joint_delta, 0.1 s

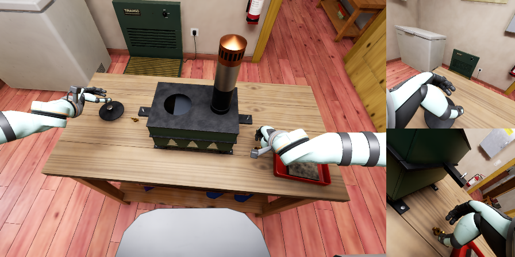R joints 51 69 -82 130 40 -83 121, 393 -232 48, 0 0 -100, 100 -10 0, 30, tips 13 18 104, 20 60 105, 5 60 105. L joints 44 77 -66 104 16 -31 163, 553 307 115, 46 -67 -58, -75 -64 15, 33, tips 13 -16 104, 20 -62 105, 5 -63 105. Torso joints 270. Base. Camera 117 0 602, 52 -1 -85, -1 -100 0

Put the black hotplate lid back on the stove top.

R499501500501497501501500t500500500i500501500m500500500 L341392673387315584455499t500500500i500500500 B500500500
